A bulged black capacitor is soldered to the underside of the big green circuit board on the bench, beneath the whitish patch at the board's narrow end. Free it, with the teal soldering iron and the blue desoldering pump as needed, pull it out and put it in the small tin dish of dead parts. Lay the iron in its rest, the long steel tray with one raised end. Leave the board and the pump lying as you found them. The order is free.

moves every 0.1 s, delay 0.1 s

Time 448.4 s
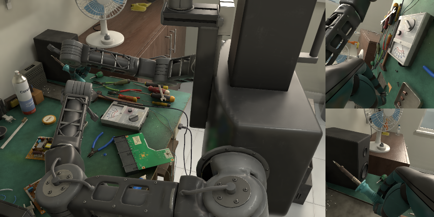C537 R411662522463591516539500592010t516537622i520563625m504562625r487560622e504646503 L426662467444579525459500409000t514463624i516444625m506456566r490463561e454624344

hold
hold
hold
hold
hold
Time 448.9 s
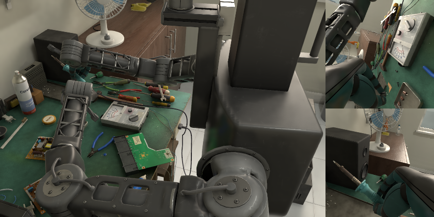C537 R410662522463591516539500592010t516537622i520563625m504562625r487560622e504646503 L426662467444579525459500409000t514463624i516444625m506456566r490463561e454624344

hold
hold
hold
hold
hold
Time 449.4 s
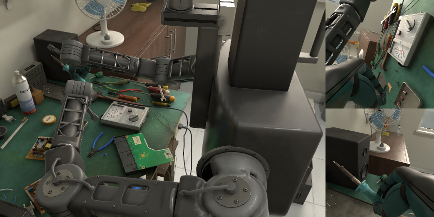C537 R410662522463591516539500592010t516537622i520563625m504562625r487560622e504646503 L426662467444579525459500409000t514463624i516444625m506456566r490463561e454624344

hold
hold
hold
hold
R493510504498497493500 L492513504500499500500e501498506
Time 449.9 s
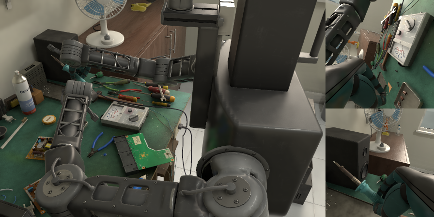C537 R410662522463591516539500592010t516537622i520563625m504562625r487560622e504646503 L426662467444579525459500409000t514463624i516444625m506456566r490463561e454624344

R485521508496494487500 L485526507
R481526510495493484500 L480531509500498500500
R481525510495493484500 L480531508500498500500
R483526509495493484500 L484529507500498500500
R485525508495493486500 L488526506
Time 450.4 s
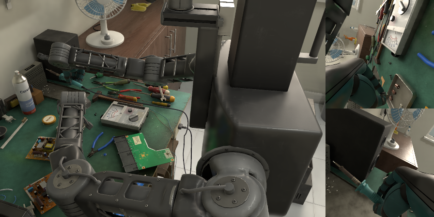C537 R403675527488599504528499596010t516537622i520563625m504562625r487560622e492641496 L417677470443579523462500407000t514463624i516444625m506456566r490463561e458628352

R489521506497495491500 L492520504500499501500
R494517503499498495500 L496516502
R498516501500499498500 L500513500
R500515500 L501513499
R500514500 L500513500
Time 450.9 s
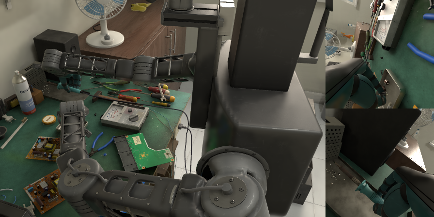C537 R400685528498600501523500597010t516537622i520563625m504562625r487560622e486639491 L415685471443579523463500407000t514463624i516444625m506456566r490463561e460632355

R499513500 L500512500
R500508500 L500507500
R500503500
Li501507497r500501501
hold
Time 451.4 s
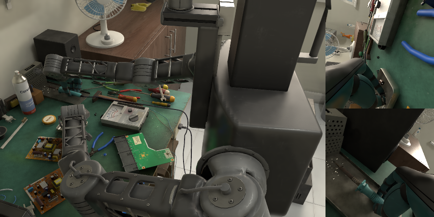C537 R400688528498600501523500597010t516537622i520563625m504562625r487560621e486640490 L415688472442578523463500407000t513463624i516444625m506456566r490463561e461633356

hold
Lr500501501
hold
Li501506499
hold
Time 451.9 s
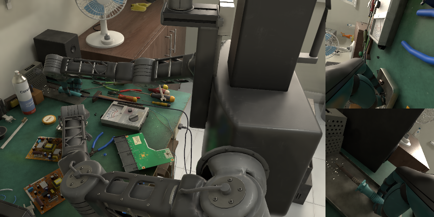C537 R400688528497600501523500597010t516537622i520563625m504562625r487560621e486641490 L415688472442578523463500407000t513463624i516443625m506456566r490465562e461633356

hold
hold
hold
Li501505499r500501501
hold
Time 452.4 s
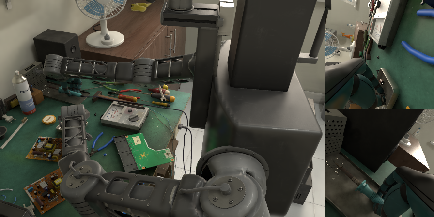C537 R400688528497600501523500597010t516537622i520563625m504562625r487560621e486641490 L415688472442578523463500407000t513462624i516443626m506456566r490465563e461633355

hold
hold
hold
Li501504499
Lt503490497
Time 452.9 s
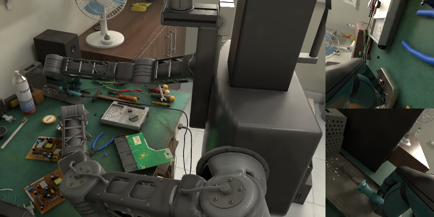C537 R400688528497600501523500597010t516537622i520563625m504562625r487560621e486641490 L415688472442578523463500407000t513462624i516442626m506456566r490466563e461633355

Rt503522490i500484494
Rt501511496i500492498m500497499r500498500 L500503500t501495499i500502500
Rt499500500i500501500m500501500r500501500 L500501500t500501500i500499500
R500500501t499498500i500502500m500503500r500503500 Lt500503500i500498500
Rt499496500i500504500m500504500r500505500 L500500500t500504500i499496500
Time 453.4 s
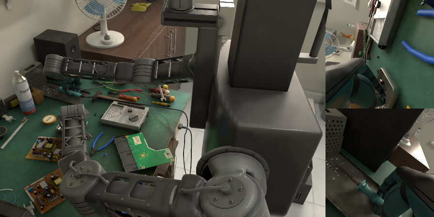C537 R400688528497600501523500597014t516535623i520565625m504563625r487562622e486640490 L415687472442578523463500407000t512464624i516441626m506456566r490466563e461633356

R500500500t499490500i500508500m500507500r500509500 Lt501506500i499494499m500500502r500498501
Rt499490501i500506500 Lt502505500i499494499m500502504r500496502
Ri500502500 L500500500t502503500i500497499m500501504r500496502
Rt500496501 Li500500501m500501504r500497502
Li500501500r500498501
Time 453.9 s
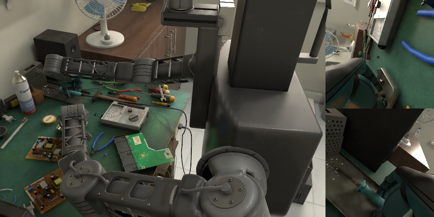C537 R400688528497600501523500597031t515525624i520571625m504570625r487571622e486640490 L415688472443579523463500407008t514469624i515435626m506457571r490461566e461633356

Rr501500500 Lm500500502
R500494500i501500500 L500494500m500499502
R500485500 L500484500
R501477500500500501500 L500477497500498500500m500499502e492488492
R503475499500500502500 L500475493500496500500e490486488
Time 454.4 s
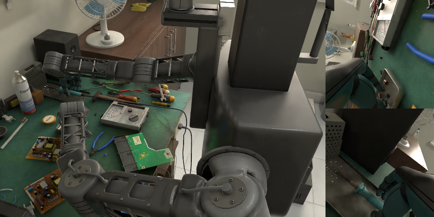C537 R400683528497600501523500597032t515523624i521570625m504570625r488571622e487639491 L415682471442578522464500407008t514469624i515437625m507457574r490460566e459631354

R509475497501500505500 L502477485500492499500
R516475494502500509500 L504478478500488499500
R522475493503500513500e535512526 L505479472499485500500
R524474492503499514500e538510526 L505479470499484500500
R524474492503499515500e538508524 L504478470500483500500
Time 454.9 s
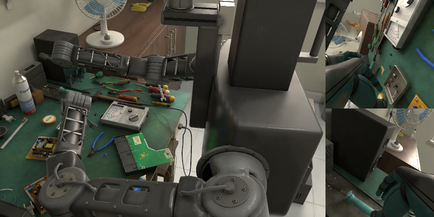C537 R408669526479598505522500597032t515523624i521570625m504570625r488571622e501644502 L417670459439579509485500401008t514469624i515437625m507456574r490460566e454627342

R524474492503500515500 L504477470500483500500
R519480494502500512500 L503483478500487500500
R509490497 L501493490
L500499498
hold
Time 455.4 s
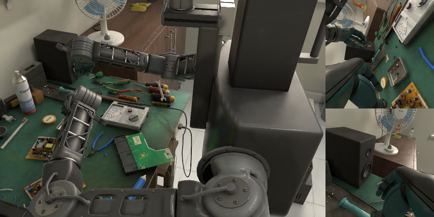C537 R414661523463593508522500598032t515523624i521570625m504570625r488571622e512645508 L418664449438579499502500400008t514469624i515437625m507456575r490460566e452626336

hold
hold
R501501500
hold
R500501501 L500501500
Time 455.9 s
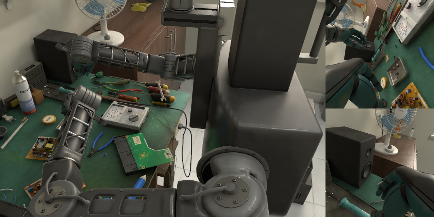C537 R414661523464593508522500598032t515523624i521570625m504570625r488571622e512645508 L418664449438579499502500400008t514469624i515437625m507456575r490460566e452626336

hold
hold
hold
B499500499
B493502497
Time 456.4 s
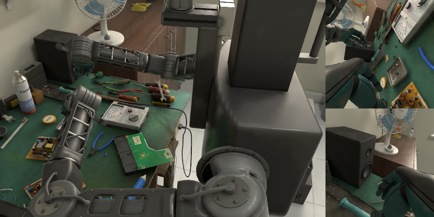C537 R415661523464593508522500598032t515523624i521570625m504570625r488571622e512645508 L418664450438579499502500400008t514469624i515437625m507456575r490460566e452626336

B482504492
B469506486
B457508480
B447510476
B441511473
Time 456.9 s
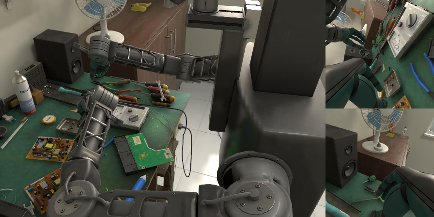C537 R439661525464593510528500596032t515523624i521570625m504570625r488571622e536645504 L438664451438579502496500400008t514469624i515437625m507456575r490460566e467626336

L501500499 B437510471
B435508470
B436507471
B440505472
B447503476
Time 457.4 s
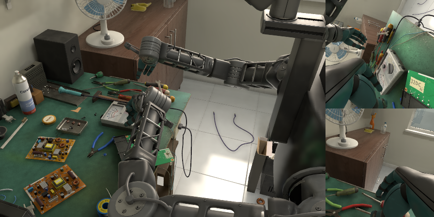C537 R488661526465593514537500593032t515523624i521570625m504570625r488571622e581645496 L479664453439579509486500401008t515469624i515437625m507456575r490460566e494626335

B456502480
B467501485
R497499500 B479500490
hold
hold
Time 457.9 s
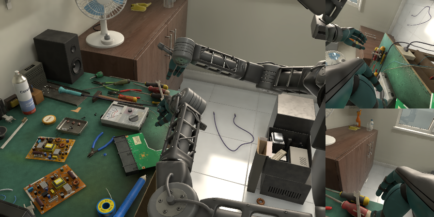C537 R511661526466593516542500591032t515523624i521570625m504570625r488571622e602645491 L499664454440579512481500402008t515469624i515437625m507456575r490460566e508626335

hold
hold
hold
hold
hold
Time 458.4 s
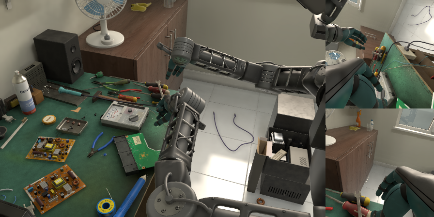C537 R509661527466593516542500591032t515523624i521570625m504570625r488571622e602645492 L497664454440579512481500402008t515469624i515437625m507456575r490460566e507626335

hold
hold
hold
L505504494500494500500t501508500i500492500
L510508488500487501500t501520500i500480500
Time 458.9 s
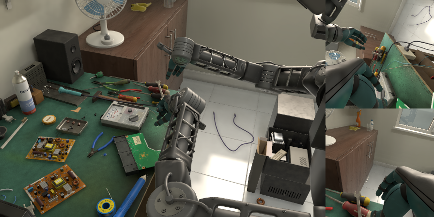C537 R509661527466593516542500591032t515523624i521570625m504570625r488571622e602645492 L498664453439579510484500401011t515471624i515435625m507456575r490460566e507627335

L513510485500484501500t500531500i499470500
L513510485499484501500t500526500i500475500
L512509485499485501500t500516500
L512509485500485501500
L512510485500484501500
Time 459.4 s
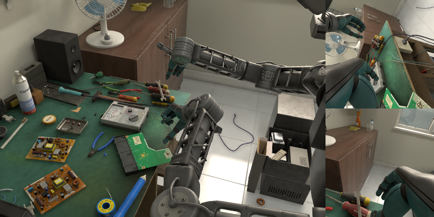C537 R509661527466593516542500591032t515523624i521570625m504570625r488571622e602645492 L504669444438578493512500401060t515504625i515403625m507456575r490460566e510633337

L512510485499484501500i500499500
L512510486499484501500
L511508487499486501500e507505509
L507506491499491501500
hold
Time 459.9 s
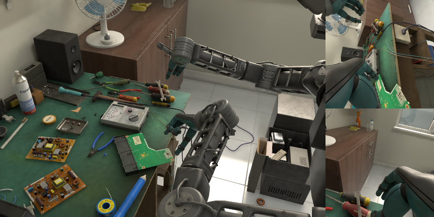C537 R509661527466593516542500591032t515523624i521570625m504570625r488571622e602645492 L510674437440577477536500407061t515504625i515402625m507456575r490460566e513636340

hold
L500500500500500500500
L500501500
L495510498500501500500
L490520496500502500500
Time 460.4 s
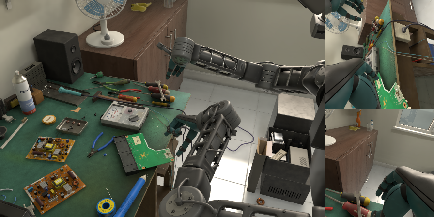C537 R509661527466593516542500591032t515523624i521570625m504570625r488571622e602645492 L509675436440577477536500407061t515504625i515402625m507456575r490460566e514637340

L488524495500502500500
L489522496500502500500
L492517497
L493513498
L493512497
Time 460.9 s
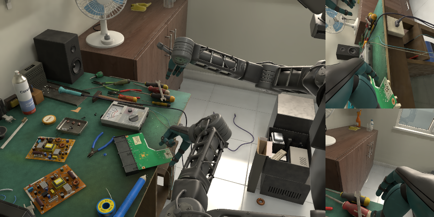C537 R509661527466593516542500591032t515523624i521570625m504570625r488571622e602645492 L504685435439577478534500406061t515504625i515402625m507456575r490460566e513640336

L494511497
L497507498
hold
hold
hold
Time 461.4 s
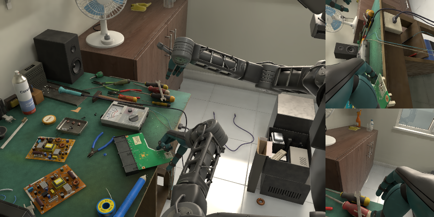C537 R509661527466593516542500591032t515523624i521570625m504570625r488571622e602645492 L502689434440577478534500406061t515504625i515402625m507456575r490460566e514642334

hold
hold
L499499501
hold
hold
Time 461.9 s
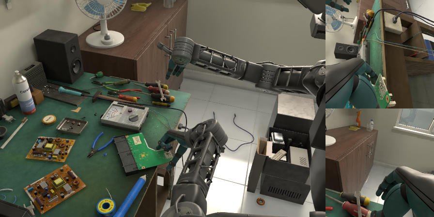C537 R509661527466593516542500591032t515523624i521570625m504570625r488571622e602645492 L502688434440577478534500406061t515504625i515402625m507456575r490460566e514641335

hold
Lt500489500i500512500
hold
Lt500490500i500511500
Lt500497500i500504500
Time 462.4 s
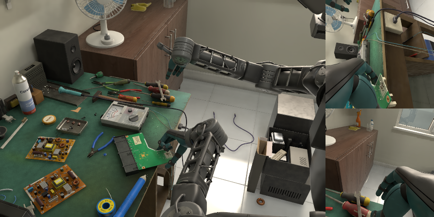C537 R509661527466593516542500591032t515523624i521570625m504570625r488571622e602645492 L502688434440577478534500406044t515494625i515414626m507456575r490460566e514641335

Lt500497500i500503500
Li500502500
Li500499500
Lt500501500i500501500
Lt500488499i501514499m500500498r500500498
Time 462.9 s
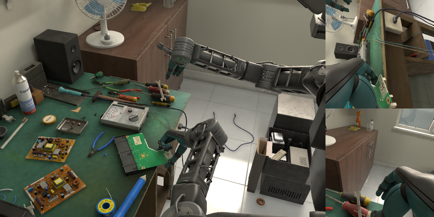C537 R509661527466593516542500591032t515523624i521570625m504570625r488571622e602645492 L502688434440577478534500406041t515492625i515415626m507456575r490460566e514641335

Lt501474497i502527496m500500497r500500497
Lt502467494i503532493m500500497r500500497
Lt501479497i502519497m500500497r500500497
Lt500484497i501517497m500500497r500500497
Lt499490499i500512499m500500497r500500497
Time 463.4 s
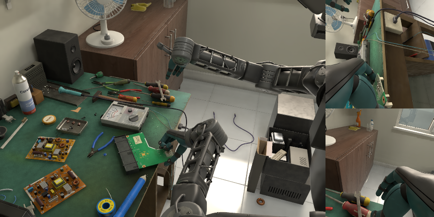C537 R509661527466593516542500591032t515523624i521570625m504570625r488571622e602645492 L502688434440577478534500406030t516484624i516423625m507456570r490460561e513641335

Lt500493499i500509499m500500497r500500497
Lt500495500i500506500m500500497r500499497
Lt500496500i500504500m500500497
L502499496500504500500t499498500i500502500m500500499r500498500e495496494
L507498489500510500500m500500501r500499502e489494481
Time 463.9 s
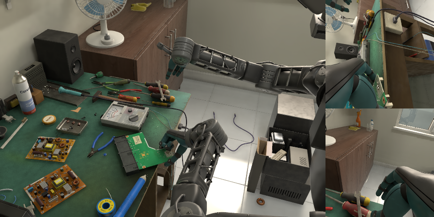C537 R509661527466593516542500591032t515523624i521570625m504570625r488571622e602645492 L502688434439577480532500405033t516487624i515422625m507456566r490459558e513641334

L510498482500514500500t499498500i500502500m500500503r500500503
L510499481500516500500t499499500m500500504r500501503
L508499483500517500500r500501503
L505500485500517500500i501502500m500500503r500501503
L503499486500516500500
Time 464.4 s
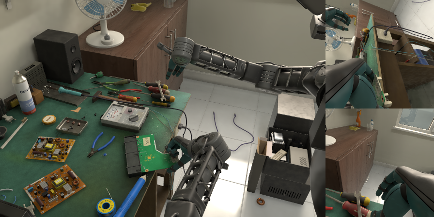C537 R509661527466593516542500591032t515523624i521570625m504570625r488571622e602646492 L507688426435576498504500400034t515488624i515422625m507456570r490459563e507638318

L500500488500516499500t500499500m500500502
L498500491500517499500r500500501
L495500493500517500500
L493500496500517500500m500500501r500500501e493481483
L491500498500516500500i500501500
